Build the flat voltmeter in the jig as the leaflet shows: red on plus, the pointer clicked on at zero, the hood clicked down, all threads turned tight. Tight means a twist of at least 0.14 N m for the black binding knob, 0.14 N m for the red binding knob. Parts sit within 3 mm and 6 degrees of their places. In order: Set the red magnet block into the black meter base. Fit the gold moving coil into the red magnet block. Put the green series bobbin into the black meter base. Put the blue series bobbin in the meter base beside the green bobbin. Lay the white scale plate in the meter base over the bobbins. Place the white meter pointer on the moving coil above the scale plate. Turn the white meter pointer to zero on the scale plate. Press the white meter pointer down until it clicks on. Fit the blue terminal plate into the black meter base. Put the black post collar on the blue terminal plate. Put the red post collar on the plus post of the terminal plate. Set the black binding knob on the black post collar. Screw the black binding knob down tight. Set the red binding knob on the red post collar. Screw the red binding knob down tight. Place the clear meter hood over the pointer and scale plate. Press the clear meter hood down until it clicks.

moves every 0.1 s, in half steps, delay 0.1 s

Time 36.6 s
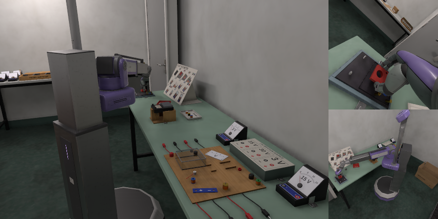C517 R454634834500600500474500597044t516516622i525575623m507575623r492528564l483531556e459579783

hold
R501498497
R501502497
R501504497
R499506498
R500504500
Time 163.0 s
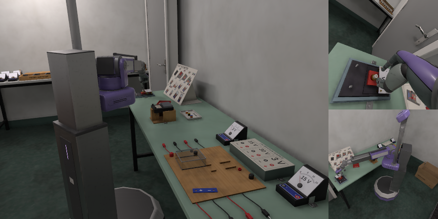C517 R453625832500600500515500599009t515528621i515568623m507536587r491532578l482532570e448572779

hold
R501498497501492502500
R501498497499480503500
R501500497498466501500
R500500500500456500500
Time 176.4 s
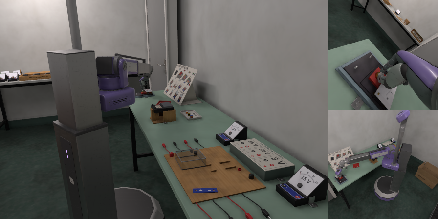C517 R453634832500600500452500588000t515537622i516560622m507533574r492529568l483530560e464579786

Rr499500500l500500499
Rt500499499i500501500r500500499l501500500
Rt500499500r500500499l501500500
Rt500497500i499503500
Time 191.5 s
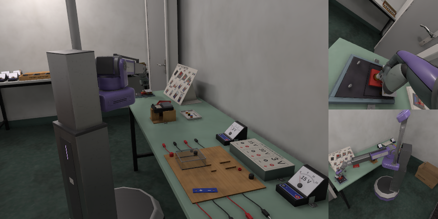C517 R454633834499600503509497600000t522545580i517554620m506537588r491531578l480532571e451579780

R501502497i501497499
Ri501496499
R500496496
R499492494498500501500
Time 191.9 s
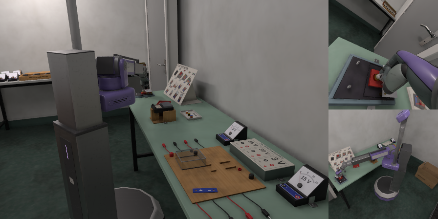C517 R454634834500600502509498600000t522545580i518553620m506537588r491531578l480532571e451579780

R499484492497500499500
R500472489497500499500i500497499
R500460489497500499500
R499448494i500498499
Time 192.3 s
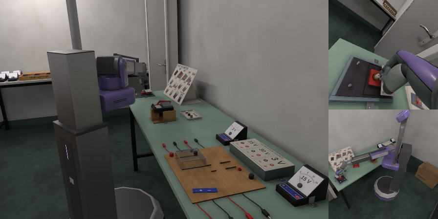C517 R454629833500600500509500600000t522545580i518551619m506537588r491531578l480532571e451575780

R498446496i500499500
R499456498i500499500
R501472497i500499500
R501488497i500500501
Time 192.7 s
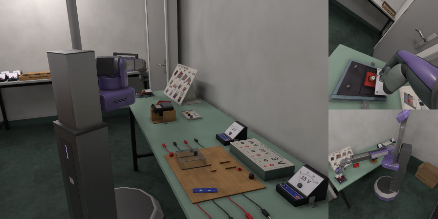C517 R453620832500600500509500600000t522545580i518549619m506537588r491531578l480532571e450567779

R501494497
hold
hold
R499512498
R499528498
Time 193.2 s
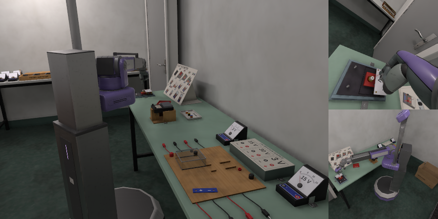C517 R454620832500600500509500600000t522545580i518550619m506537588r491531578l480532571e450567779

R501544497
R501550497
R501544497
R501534497
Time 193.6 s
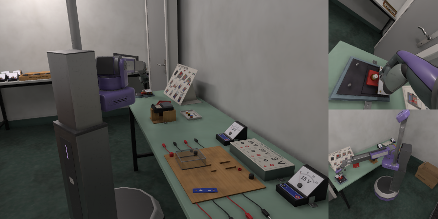C517 R454629832500600500509500600000t522545580i518550619m506537588r491531578l480532571e450576780

R501522497
R499512498
R499512498
R501516497
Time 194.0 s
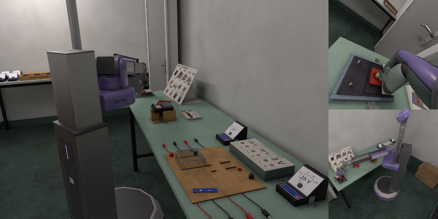C517 R454633833500600501509499600000t522545580i518549619m506537588r491531578l480532571e450578780

R503520497
R502524495
R502528495
R502532495i499503501
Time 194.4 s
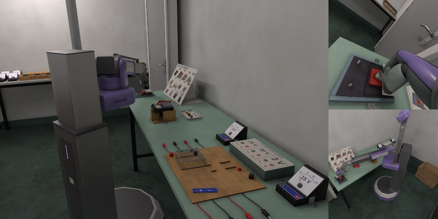C517 R454633833500600502509498600000t522545580i518548619m506537588r491531578l480532571e451579780

R502534495
R502536495
Ri499505502
Ri499506502
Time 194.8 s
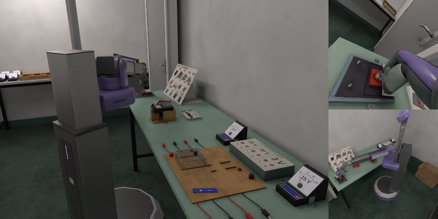C517 R454633833500600502509498600000t522545580i518546618m506537588r491531578l480532571e451579780

Ri499507502
Ri498508503
Ri498509503
R499532494
R499526494i498510503
R499516494i498510503
R499504494i498510503
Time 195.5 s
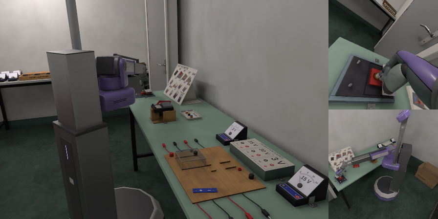C517 R454633833500600501509499600000t522545580i518547618m506537588r491531578l480532571e451579780

R500486496
R500468496i498508502
R500448496i500501500
R500440496i501495499
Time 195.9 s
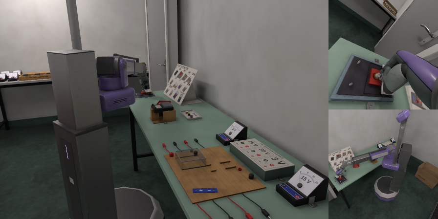C517 R453629832500600500509500600000t522545580i517556621m506537588r491531578l480532571e450573779

R499450498i501494498
R500464500
R501482497
Ri500498499
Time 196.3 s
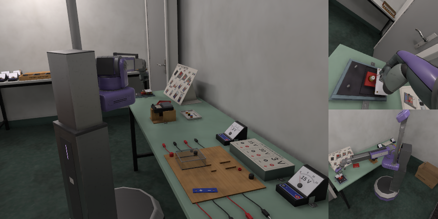C517 R453620832500600500509500600000t522545580i518550619m506537588r491531578l480532571e450567779

Ri500497499
R499498498
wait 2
Ri499503501
Rt499500504i498510503
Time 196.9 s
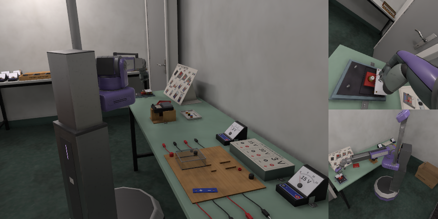C517 R453620832500600500509500600000t522545580i518548618m506537588r491531578l480532571e450567779

Rt497490526i497527505
Rt495466540i498539503l501500499
Rt494449535i499544497
Rl502501500
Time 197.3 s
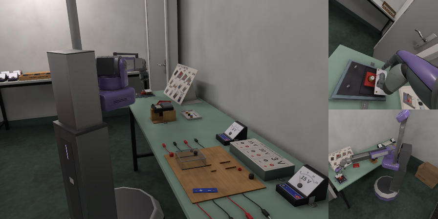C517 R453620832500600500509500600030t517517619i515587622m506536587r491531578l481532571e450567779

hold
Rt499489499i500505498
hold
Rt500499500i500498501
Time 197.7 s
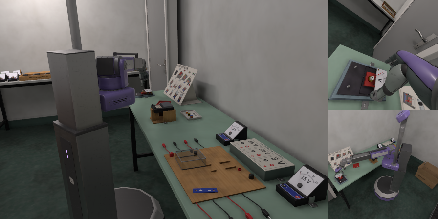C517 R453620832500600500509500600063t515491622i515603619m506536587r491531579l481532571e450567779

Rt500505500i500495502
Rt500509500i500492502
Rt500511500i500491503
Rt500511500i500490502
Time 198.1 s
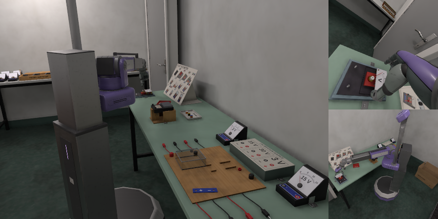C517 R453620832500600500509500600051t515499622i515595621m506536587r491531579l482532571e450567779

Rt500511500
Rt500510500i500492501
Rt500508500i500491501
Rt500506500i499489501
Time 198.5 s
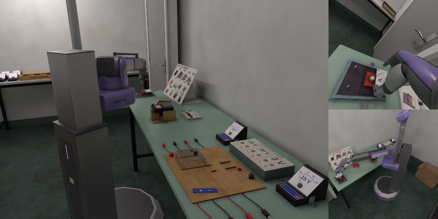C517 R453620832500600500509500600034t515512622i515585623m506536587r491531579l482532571e450567779

Rt500505500i499489500
Rt500504500i500489500
Rt500505500i500493500
Rt500506500i500493500
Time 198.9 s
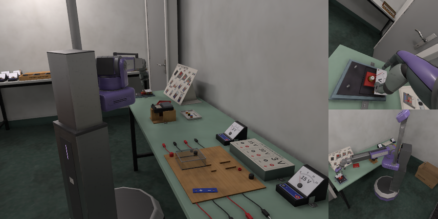C517 R453620832500600500509500600021t515518622i515572623m506536587r491531579l482532571e450567779

Rt500507500i500496500
Rt500508500
Rt500504500
R501498497500498500500t500501499i500498500
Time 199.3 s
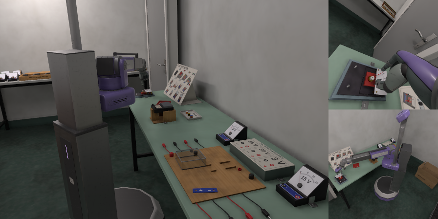C517 R453620832500600500509500600012t515526622i515568623m506536587r491531579l482532571e450567779

R499504498500496500500t500502500i500499500
R499512498500494500500t500502500i500501500
R498522496500490500500i500501500
R498528496501486502500
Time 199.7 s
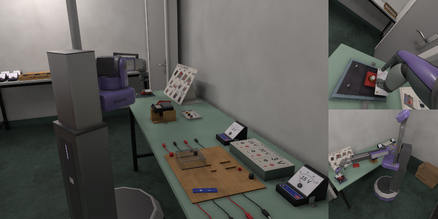C517 R453623832500600500504500600010t515527622i515568623m506536587r491531579l482532571e451569779

R498526496500488500500
R499518498500492500500
R499508498
hold
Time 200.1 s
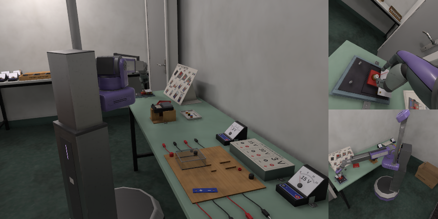C517 R453628832500600500498500600009t515527622i515567623m506536587r491531579l482532571e453573780

hold
R501502497
R501508497
R500516496
R500520496
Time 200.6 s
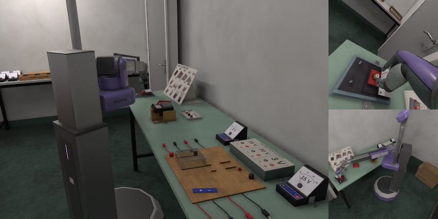C517 R453629832500600500498500600009t515527622i515567623m506536587r491531579l482532571e453575780

R501520497
R501516497
R501512497
R499508498
